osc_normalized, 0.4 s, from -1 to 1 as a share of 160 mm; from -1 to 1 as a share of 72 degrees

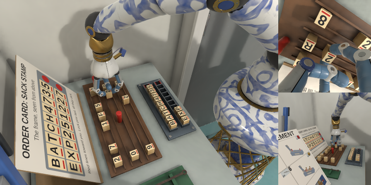R 517 -265 48, 0 -1 -100, 4 100 -1, 29, tips 0 29 102, 16 10 146, -18 10 146. Base. Camera 627 233 568, -29 -62 -73, -91 42 1

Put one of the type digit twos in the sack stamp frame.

[-0.204, 0.149, 0.319, 0.000, 0.000, 0.000, 0.80, 0.000, 0.000, 0.000, 0.000, 0.000, 0.000, 0.000, 0.000, 0.000, 0.000, 0.000, 0.000]
